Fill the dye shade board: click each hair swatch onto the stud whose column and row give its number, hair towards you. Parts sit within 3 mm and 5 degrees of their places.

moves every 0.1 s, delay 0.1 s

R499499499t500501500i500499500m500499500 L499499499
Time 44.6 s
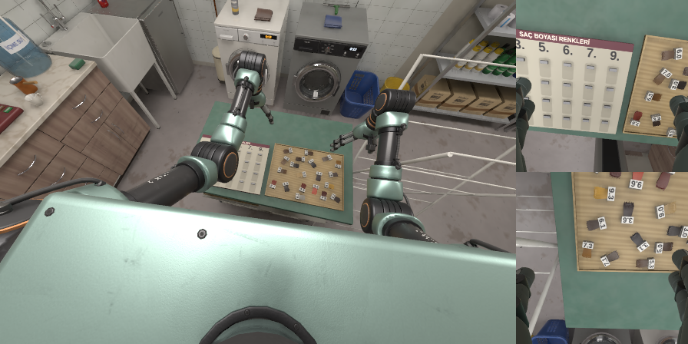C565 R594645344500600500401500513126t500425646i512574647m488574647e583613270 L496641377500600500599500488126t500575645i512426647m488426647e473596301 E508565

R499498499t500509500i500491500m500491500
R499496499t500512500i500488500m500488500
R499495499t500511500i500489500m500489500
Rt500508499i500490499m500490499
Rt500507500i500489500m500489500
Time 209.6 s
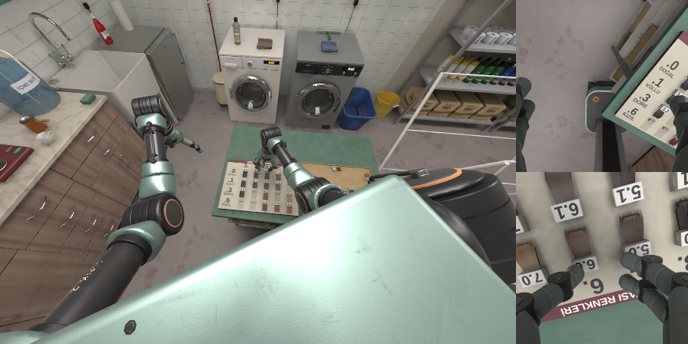C560 R508692367491599494404493528033t500474646i512525646m488524646e543618298 L422642352500600500591500542126t500575645i512426647m488426647e442597275 E476560

R500508499
R502510498
R502511498
R501511499
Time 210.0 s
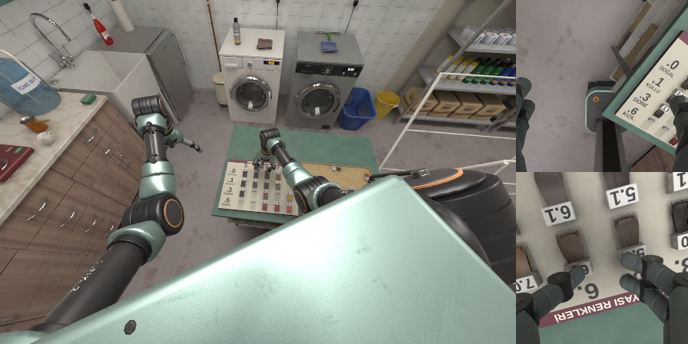C560 R507694368492599495404493529032t500476645i512525646m488525646e542617300 L422642352500600500591500542126t500575645i512426647m488426647e442597277 E476560

Rt500497501
Rt500496502
hold
R501509499
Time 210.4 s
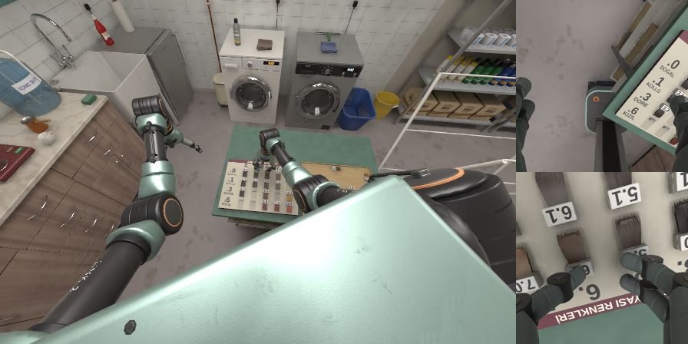C560 R507694368492600494404494529032t500475644i512525646m488525646e541617301 L422642352500600500591500542126t500575645i512426647m488426647e442597277 E476560

R501503499t500496503
R502496499
R505491496500502501500
R511487492500505500500t500497501
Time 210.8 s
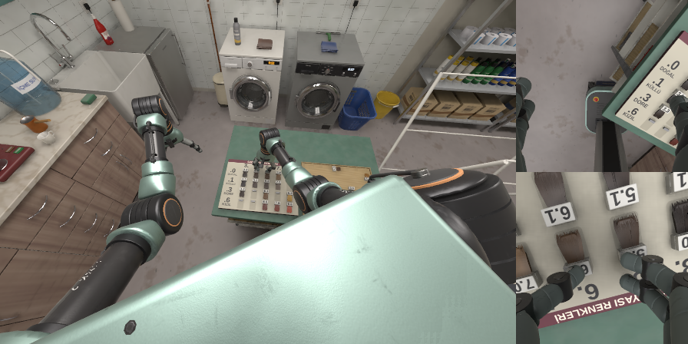C560 R508693367492599494404494529035t500473646i512525646m488525646e543618298 L422643352500600500591500542126t500575645i512426647m488426647e442597276 E476560

R524487482500512498500t500501499
R538489473500519496500t500502499
R550492464499526494500
R556494462499530494500
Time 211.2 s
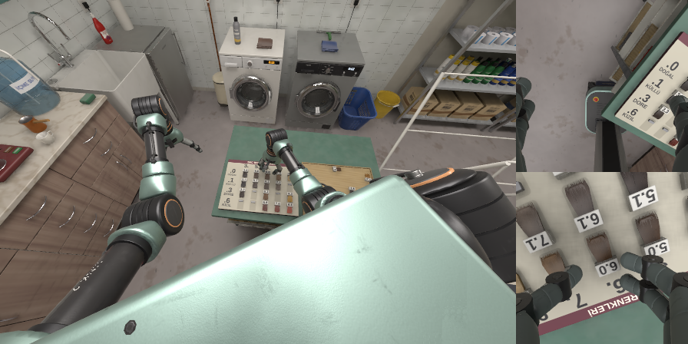C560 R519688359494600496412497548035t500473646i512525646m488525646e555623286 L422642351500600500591500542126t500575645i512426647m488426647e442597275 E476560

R560496460500533493500
R560497460500533493500
R560498459501533493500
R559499460501532493500
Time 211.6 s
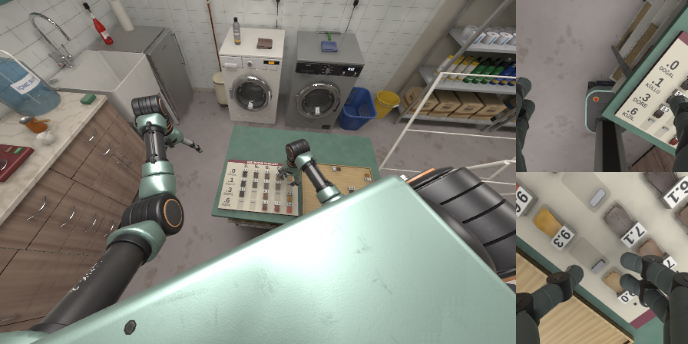C560 R544687343502600496443504582034t500473646i512525646m488525646e579622271 L422642352500600500591500542126t500575645i512426647m488426647e442597275 E476560

R560500458502532493500
R559500459503532493500
R561502458504533493500
R559503460504533493500
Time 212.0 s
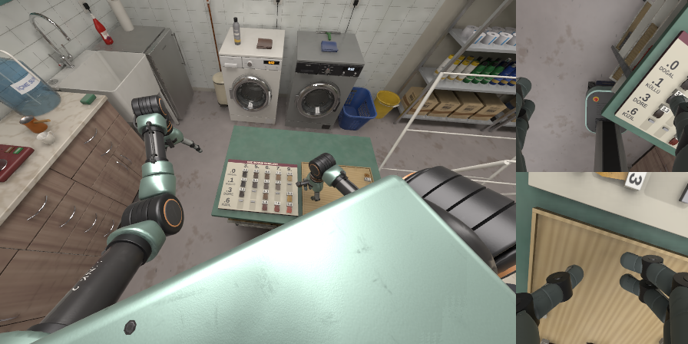C560 R569687327511599498486504599034t500473646i512525646m488525646e606607262 L422642352500600500591500542126t500575645i512426647m488426647e442597276 E476560

R556504462504531494500
R548505466504527495500
R536505474504520496500
R522504484503513497500
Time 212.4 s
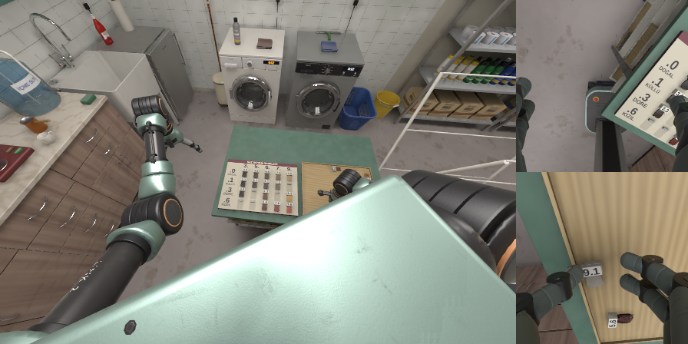C560 R591689313517598498527498596034t500473646i512525646m488525646e622587262 L421642352500600500591500542126t500575645i512426647m488426647e441597276 E476560

R511501492
hold
hold
hold
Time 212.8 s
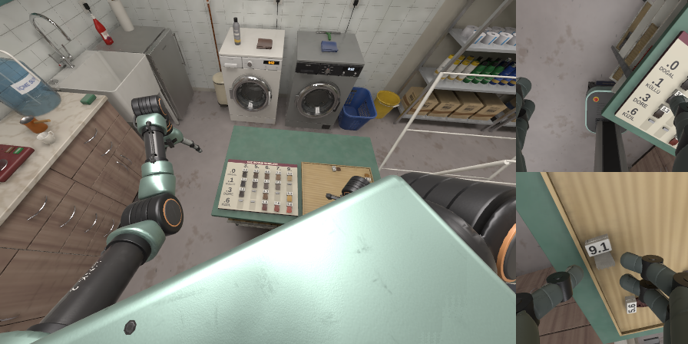C560 R595690310519598498534495594034t500473646i512525646m488525646e624585262 L421642352500600500591500542126t500575645i512426647m488426647e441597276 E476560

R500505499500501500500
R500511498
R500513498
R499512498
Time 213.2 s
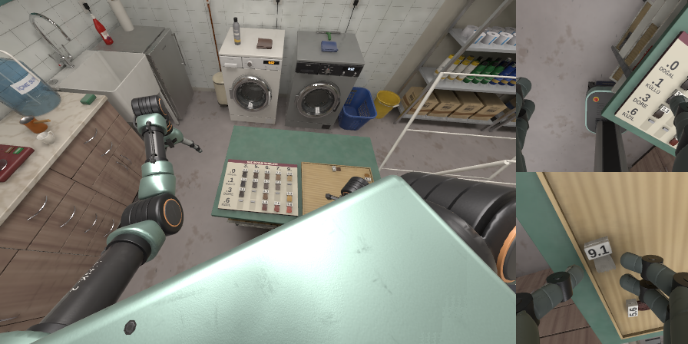C560 R595693310519598498535495594034t500473646i512525646m488525646e621589259 L422642352500600500591500542126t500575645i512426647m488426647e441597276 E476560

R499510499
R499506499
R500503497
R500500496
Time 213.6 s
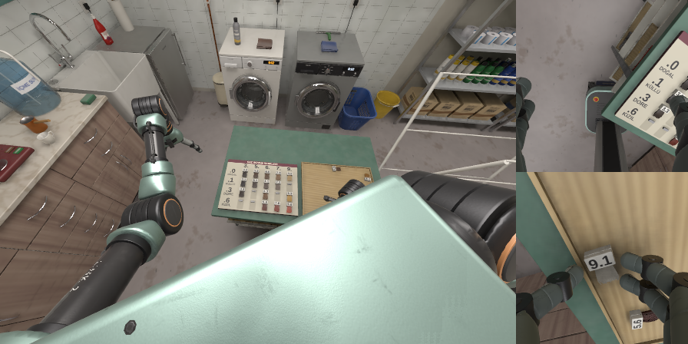C560 R595697310519598498535496594034t500473646i512525646m488525646e618593256 L422642352500600500591500542126t500575645i512426647m488426647e441597276 E476560

R499499494
R499499494
hold
R499501499
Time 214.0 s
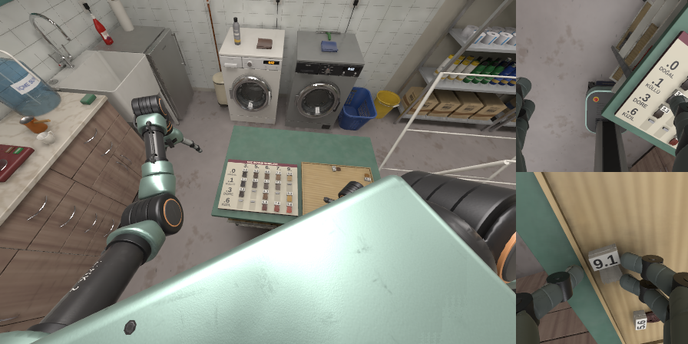C560 R595698308519598498535495594034t500473646i512525646m488525646e618593255 L422642352500600500591500542126t500575645i512426647m488426647e441597276 E476560

R499502501
R500503500
hold
R500500499
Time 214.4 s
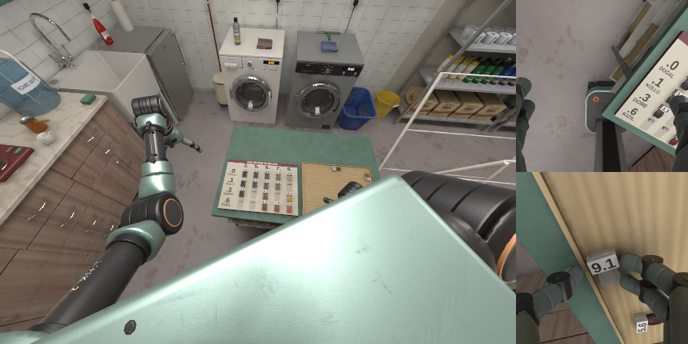C560 R595699309519598498535496594034t500473646i512525646m488525646e617594255 L422643352500600500591500542126t500575645i512426647m488426647e441597276 E476560

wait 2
Rt500505499i500496500m500497500
Rm500496500
Rt500505500
Rt500499500i500496500m500496500
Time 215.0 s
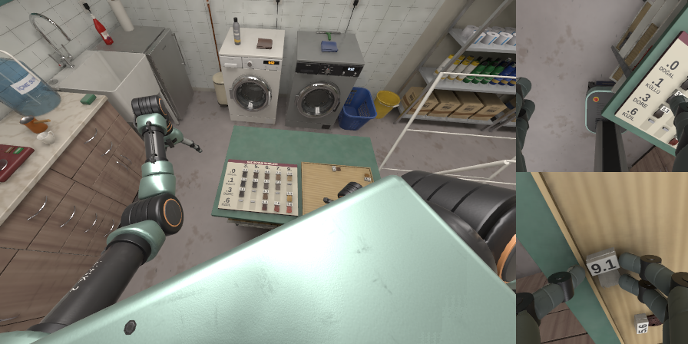C560 R595699309519598498535495594029t500476645i512522646m488522646e617594255 L422642352500600500591500542126t500575645i512426647m488426647e441597276 E476560

Rt500501500i500500501m500501500
Rt500507498i500495499m500496499
Rt500516495i500490497m500490497
Rt500523491i500484494m500484495
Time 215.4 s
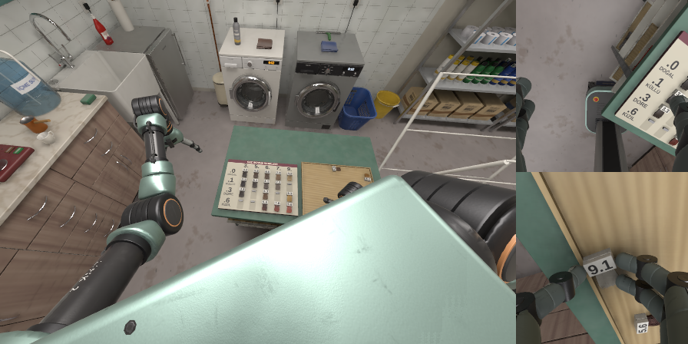C560 R595699309519598498535496594024t500478645i512520646m488520646e617594255 L422642352500600500591500542126t500575645i512426647m488426647e441597276 E476560

R500497499t500518493m500488496
R500489500t500511496i500486495m500496499
R499480500t500502500i500491498m500505503
R496477500500503500500t500500501i500493498m500508503
